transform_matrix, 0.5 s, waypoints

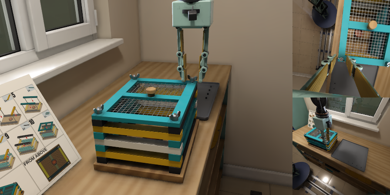R 628 -286 204, -1 0 -100, 86 50 0, 44. Base. Camera 31 433 492, 71 -60 -37, -66 -75 -5
matrix: -0.503 0.864 -0.006 0.628 0.864 0.503 0.001 -0.286 0.004 -0.005 -1.000 0.204; gripper: 0.044
base: 0.000 0.000 0.000

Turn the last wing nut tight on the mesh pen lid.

matrix: -0.816 0.578 0.001 0.628 0.578 0.816 0.002 -0.286 0.000 0.002 -1.000 0.204; gripper: 0.000
